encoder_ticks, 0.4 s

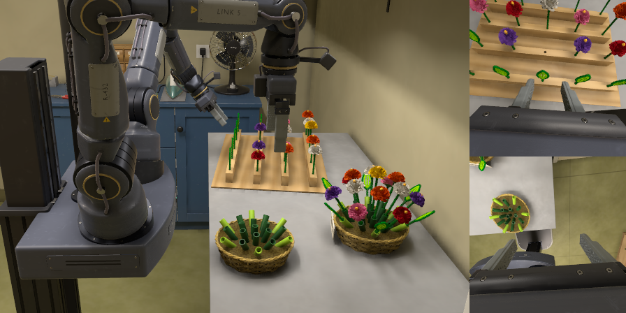R joints 0 6 16 95 -21 86 19, 390 -215 1204, 0 0 -100, 0 -100 0, 110. L joints 74 28 0 89 48 49 -117, 321 631 959, 63 -9 -77, -13 -99 1, 46. Torso joints 581. Base. Camera 256 -1080 1512, 6 92 -38, 100 -6 2
2044,2113,2227,3123,1812,3028,2261,110,2889,2371,2043,3064,2597,2606,715,46,581,0,0,2048

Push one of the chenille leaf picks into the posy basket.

2044,2113,2228,3124,1811,3028,2262,110,2919,2429,2063,3028,2632,2610,659,46,581,0,0,2048
